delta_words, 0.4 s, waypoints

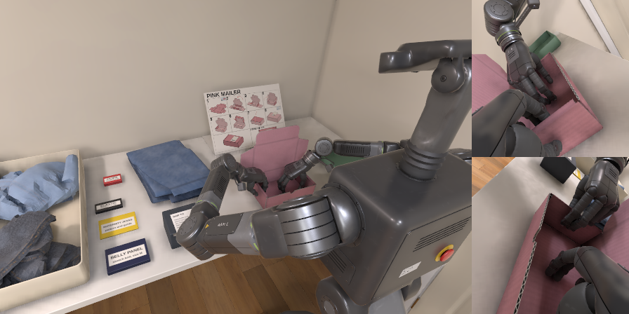R 269 773 900, -1 100 3, -98 0 -21, 59, tips 14 10 124, 24 84 125, 6 85 125, -10 40 66, -21 39 60. L 126 752 845, 21 97 13, -89 24 -38, 3, tips 16 -37 122, 21 -55 123, 6 -55 123, -11 -45 58, -22 -42 51. Base. Camera 791, 3 57 82, 100 -5 0

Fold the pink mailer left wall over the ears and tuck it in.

R left 1 down 2 away 4 tipaway 0 close 1t504501500i500500501m501499500l500500500 L down 2 away 4 tipaway 0 close 3t504466482i499511495m499510494r500502498l500500500 B500500499
